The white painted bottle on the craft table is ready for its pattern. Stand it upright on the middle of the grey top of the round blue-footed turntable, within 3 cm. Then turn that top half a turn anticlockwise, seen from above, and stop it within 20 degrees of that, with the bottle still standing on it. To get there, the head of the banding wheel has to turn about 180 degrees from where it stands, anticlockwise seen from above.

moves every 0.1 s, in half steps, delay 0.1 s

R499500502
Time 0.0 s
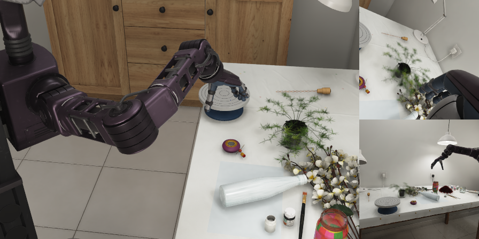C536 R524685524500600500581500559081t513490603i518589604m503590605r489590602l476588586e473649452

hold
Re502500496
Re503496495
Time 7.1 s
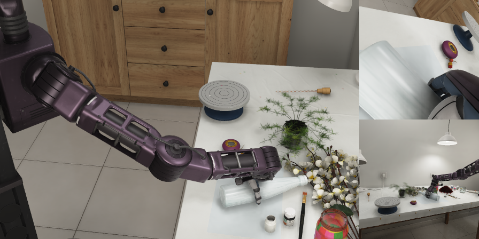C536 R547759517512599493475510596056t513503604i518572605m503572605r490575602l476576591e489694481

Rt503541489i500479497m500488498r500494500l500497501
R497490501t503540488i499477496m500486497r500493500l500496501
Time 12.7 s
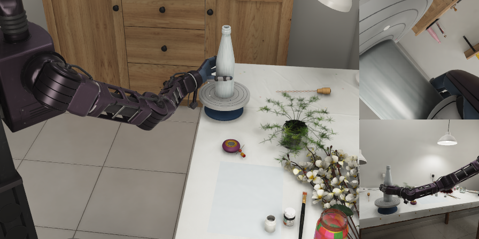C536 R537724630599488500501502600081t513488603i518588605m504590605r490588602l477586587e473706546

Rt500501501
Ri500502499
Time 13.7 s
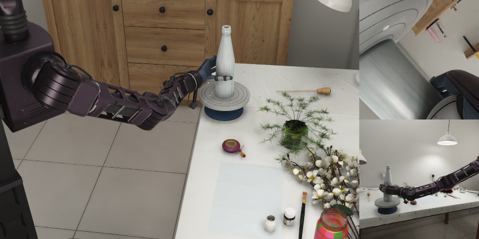C536 R537724630599488500501502600081t513489603i518590604m504590605r490590602l477588585e473706546

R459498501
R434500501
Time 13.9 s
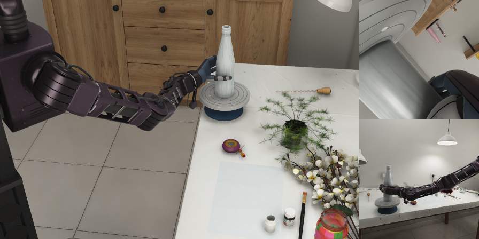C536 R535724630599488500501502600081t513489603i518590604m504590605r490590602l477588585e473707545

R416498500502500501500
R404498501510496515500
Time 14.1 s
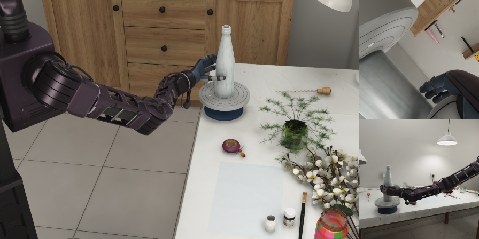C536 R529724630599488500501502600081t513489603i518590604m504590605r490590602l477588585e472710544

R406498502521492529500
R427498502525490538500e490524476
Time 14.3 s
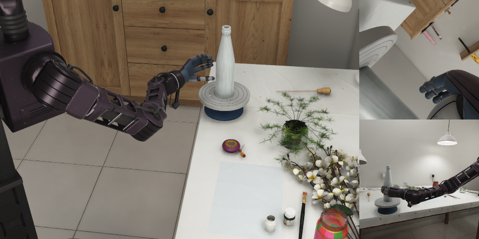C536 R519725630600492501499499600081t513489603i518590604m504590605r490590602l477588585e469714541

R449498502527490544500
R464500504524492549500
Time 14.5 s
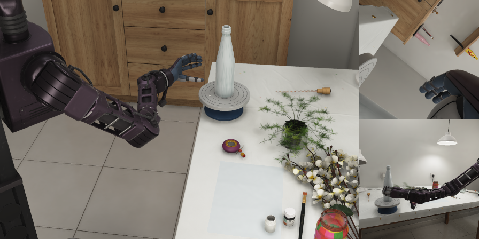C536 R511725630600506504497490599081t513489603i518590604m504590605r490590602l477588585e468716538

R470502505521496550500
R477504506520502552500
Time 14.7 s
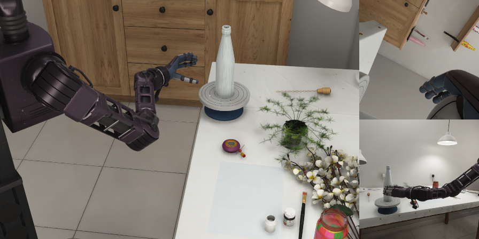C536 R506726631596528509497478597081t513489603i518590604m504590605r490590602l477588585e467718537

R483504507518508551500
R487504507517516550500
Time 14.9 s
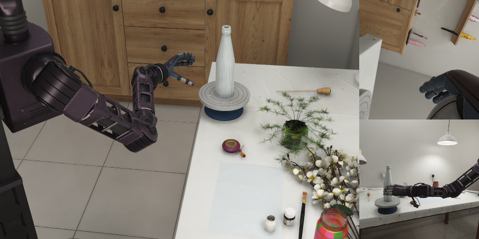C536 R504727631591541511501472596081t513489603i518590604m504590605r490590602l477588585e466719537

R491506509517520550500
R496508507516524547500e487490529
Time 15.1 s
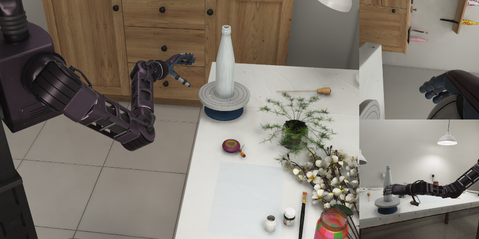C536 R503728632582556509512468594081t513489603i518590604m504590605r490590602l477588585e464719539

R499510506515528544500e503480529
R500510504514532542500e509474530
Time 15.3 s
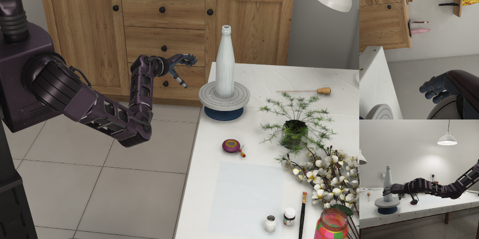C536 R502729633571570506526466590081t513489603i518590604m504590605r490590602l477588585e462718542

R503510504515534540500e512472529
R504512505516536538500e511470526
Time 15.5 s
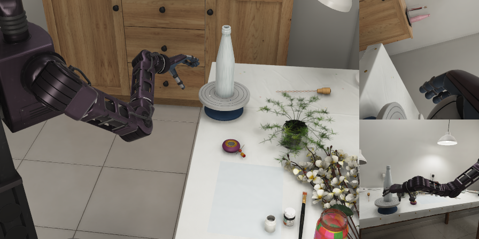C536 R502731633560580503541466585081t513489603i518590604m504590605r490590602l477588585e463716545

R505516503516538538500e511472526
R505518503517538536500e510474524
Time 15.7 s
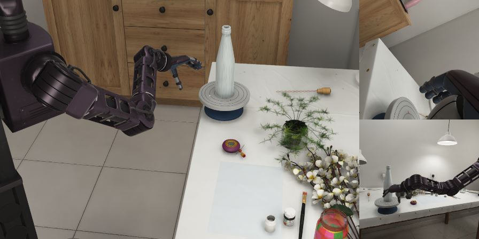C536 R502732633548588500557469576081t513489603i518590604m504590605r490590602l477588585e464712548

R507520504519538533500e510474519
R508526502519538528500e510476515
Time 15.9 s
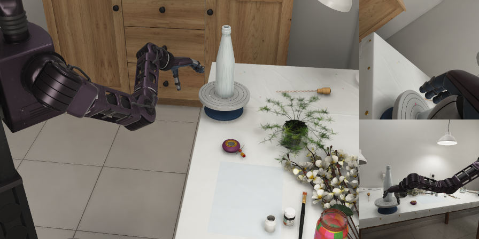C536 R502735634535594500571473565081t513489603i518590604m504590605r490590602l477588585e465710551

R506530501516534525500e508480511
R504538500513524518500e505488507
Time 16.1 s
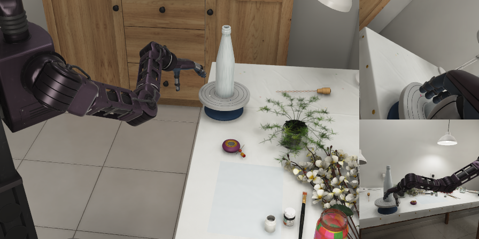C536 R503738634525597502582477553081t513489603i518590604m504590605r490590602l477588585e466707553

R503542499510516512500e503494504
R501540498506508506500e502498501
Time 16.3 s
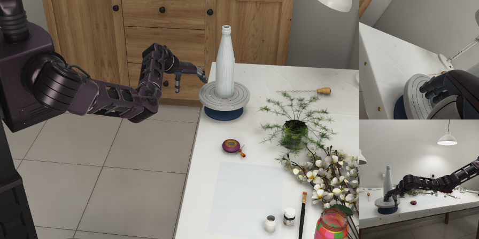C536 R504742634518598505588481543081t513489603i518590604m504590605r490590602l477588585e467705554

R498528499e502498501
R498514499500500500500
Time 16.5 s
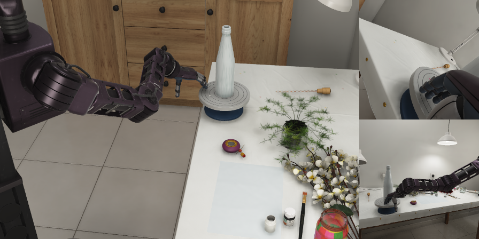C536 R504747634516598507590482539081t513489603i518590604m504590605r490590602l477588585e467705554

hold
Rm499497501
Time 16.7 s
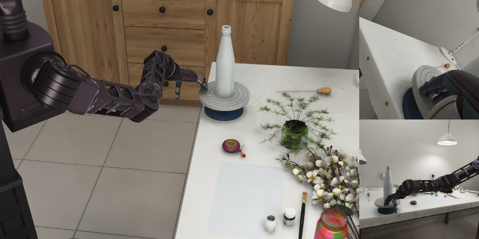C536 R504747634517598507590482539081t513489603i518590604m504592605r490590602l477588585e467705554

Rm499496501
hold
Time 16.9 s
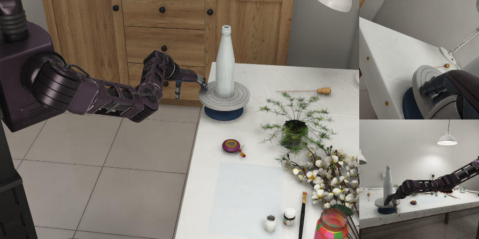C536 R504747634517598507590482539081t513489603i518590604m504592604r490590602l477588585e467705554

Rm499495501
hold
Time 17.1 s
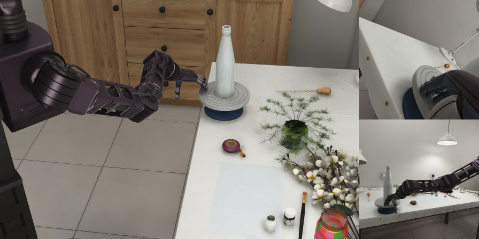C536 R504747634517598507590481539081t513489603i518590604m504592604r490590602l477588585e467705554

Rm499495501
hold
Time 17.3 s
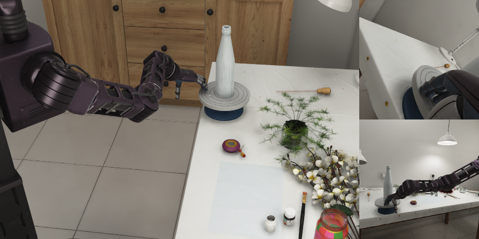C536 R504747634517598507590481539081t513489603i518590604m503591604r490590602l477588585e467705554

Rm499494502
Rm500494502
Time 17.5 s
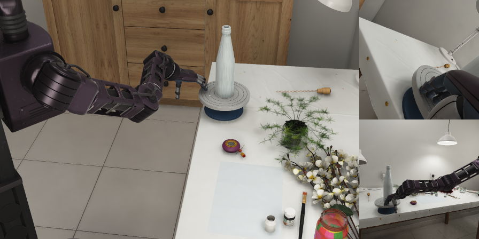C536 R504747634517598508590481539081t513489603i518590604m503591605r490590602l477588585e467705554

hold
Rm500494502
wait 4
Rm500494501
hold
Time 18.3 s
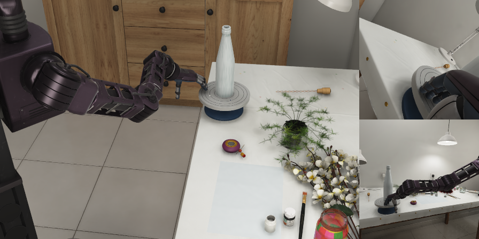C536 R504747634517598508590481539081t513489603i518590604m503590605r490590602l477588585e467705554

Rm500493501
hold
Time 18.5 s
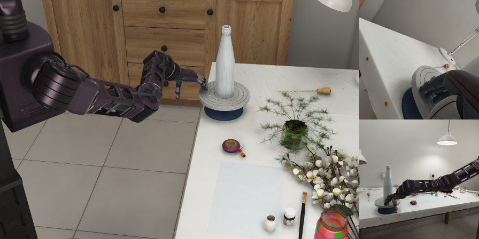C536 R504747634517598508590481539081t513489603i518590604m503590605r490590602l477588585e467705554

hold
hold
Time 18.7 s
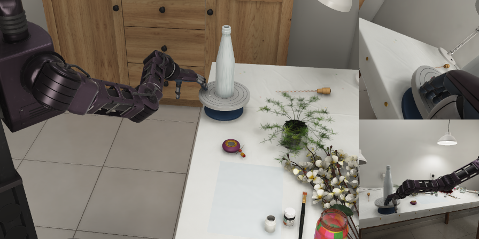C536 R504747634517598508590481539081t513489603i518590604m503590605r490590602l477588585e467705554

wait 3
Rm501494501
hold
hold
Rm501494502
hold
hold
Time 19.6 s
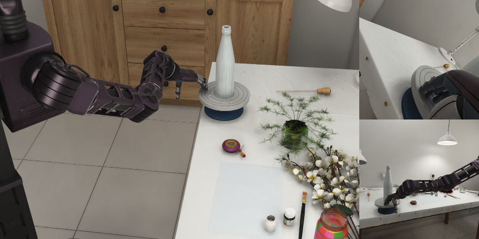C536 R504747634517598508590481539081t513489603i518590604m503590605r490590602l477588585e467705554

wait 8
Rm500493501
hold
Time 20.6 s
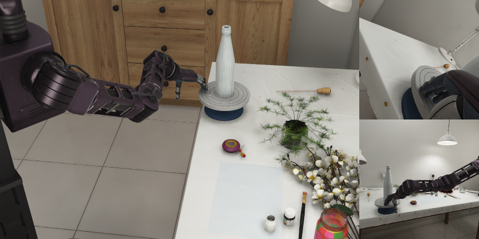C536 R504747634517598508590481539081t513489603i518590604m504590605r490590602l477588585e467705554

hold
hold
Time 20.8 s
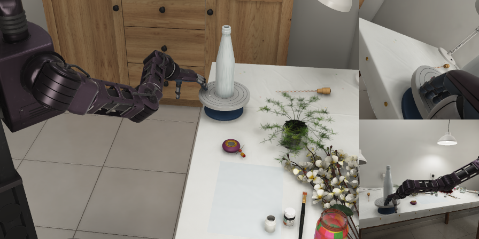C536 R504747634517598508590481539081t513489603i518590604m503590605r490590602l477588585e467705554

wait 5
Rm501494501
hold
hold
hold
hold
R495506488498496504500
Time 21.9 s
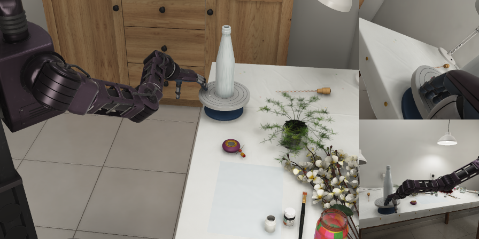C536 R504747634517598508590481539081t513489603i518590604m503590605r490590602l477588585e467705554

R493506476498492504500e522514467
R492506460499488502500e535516446
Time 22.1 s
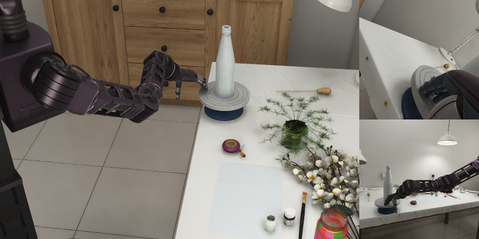C536 R504747633517598508590481540081t513489603i518590604m504590605r490590602l477588585e468706552

R495506445499486502500e538518432
R504506434498482504500
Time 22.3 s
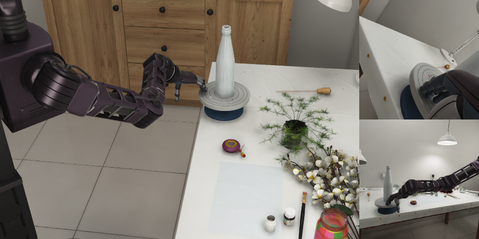C536 R503747630517598509588481543081t513489603i518590604m504589605r490590602l477588585e471707547

R513506430498480504500m499495501
R526506430496478503500
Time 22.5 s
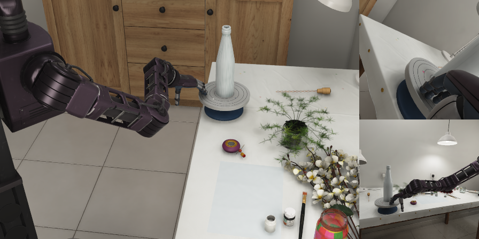C536 R504747621516598510584481550081t513489603i518590604m504588605r490590602l477588585e477710534

R536506433496478503500
R545506440496478503500m499496501
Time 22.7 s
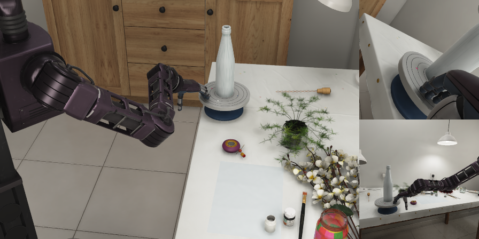C536 R506747616516598511581481555081t513489603i518590604m504588605r490590602l477588585e479710530

R554506450498480504500
R564506461498480504500m500497502
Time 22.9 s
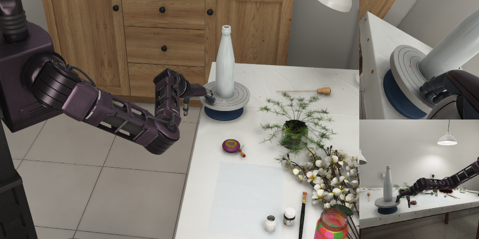C536 R511747610515598512577481561081t513489603i518590604m503589605r490590602l477588585e483709522

R570508471497478501500
R571508486497478501500
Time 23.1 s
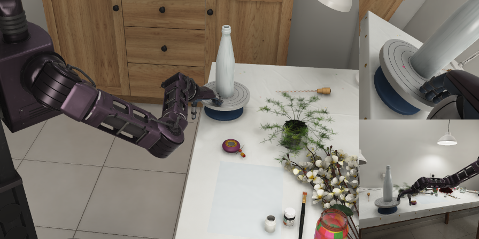C536 R517747605513598513572482567081t513489603i518590604m503589605r490590602l477588585e486707517

R572508497496478503500
R571508511496478503500
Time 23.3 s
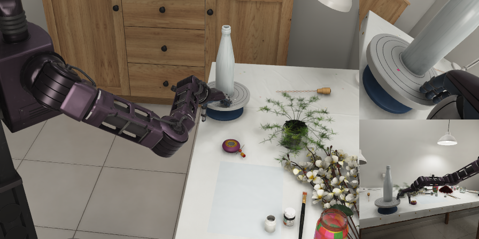C536 R525747604513598514567481572081t513489603i518590604m503591606r490590602l477588585e488704515

R567508522497478501500m500494501
R556508530497480501500
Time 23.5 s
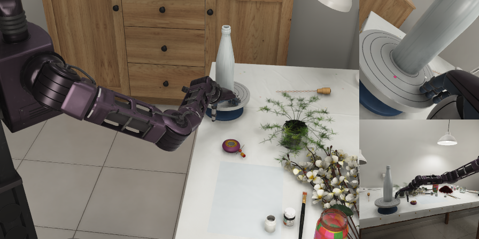C536 R532747605511598514561482577081t513489603i518590604m504592605r490590602l477588585e490700518

R545506531497482501500m499492501
R530506525497486501500
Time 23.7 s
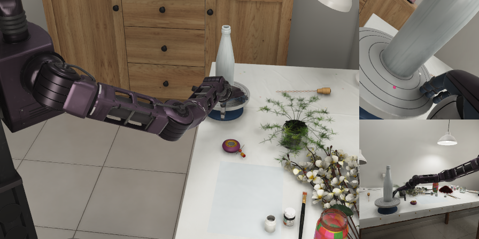C536 R538747608510598515555482582081t513489603i518590604m504592605r490590602l477588585e491696524

R519506519497492501500m498492501
R509506509497496501500
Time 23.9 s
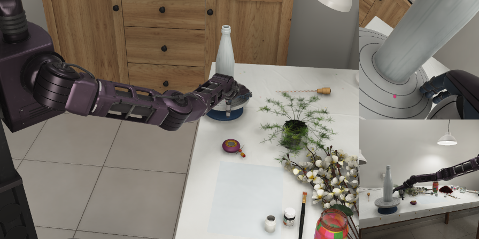C536 R542747611509598516550482585081t513489603i518590604m505591605r490590602l477588585e490694531

hold
hold
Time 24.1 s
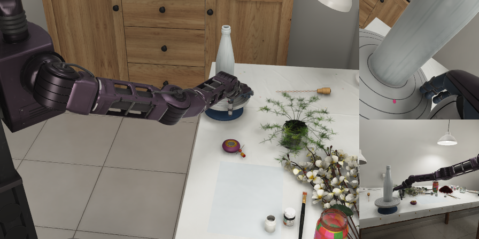C536 R543747613509598516548482586081t513489603i518590604m504589605r490590602l477588585e490693534

Rm498495502
hold
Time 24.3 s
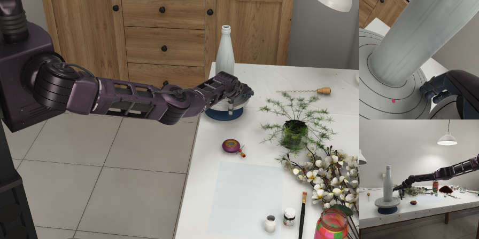C536 R543747612509598516548482586081t513489603i518590604m504588605r490590602l477588585e489693534

hold
Rm499495501
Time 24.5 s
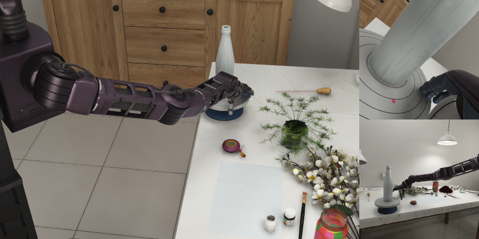C536 R543747612509598516549481585081t513489603i518590604m503589605r490590602l477588585e490693534

Rm499496501
hold
hold
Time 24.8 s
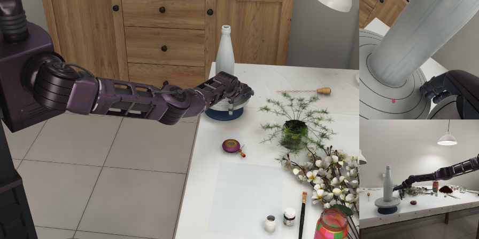C536 R543747612509598516549481585081t513489603i518590604m503589605r490590602l477588585e490693534

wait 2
Rm499496501
hold
Rm499497501
hold
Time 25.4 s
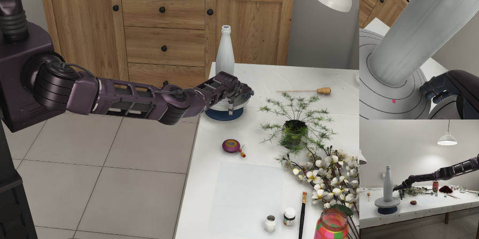C536 R543747612509598516549481585081t513489603i518590604m503589605r490590602l477588585e490693534

hold
hold
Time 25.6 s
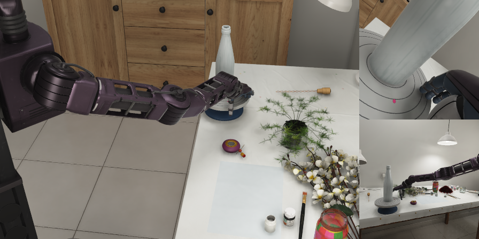C536 R543747612509598516549481585081t513489603i518590604m503590605r490590602l477588585e490693534

hold
Rm500496501
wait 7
Rm499495500
hold
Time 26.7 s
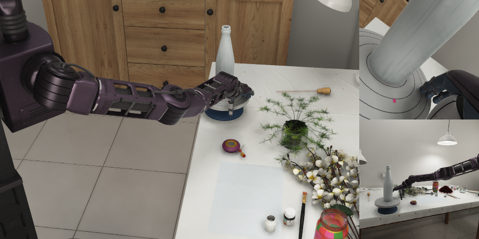C536 R543747612509598516549481585081t513489603i518590604m504590605r490590602l477588585e490693534

hold
Rm499496501
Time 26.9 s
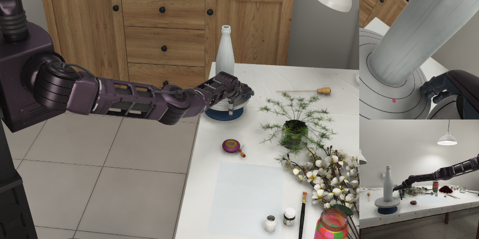C536 R543747612509598516549482585081t513489603i518590604m503589605r490590602l477588585e489693534

hold
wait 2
Rm499496502
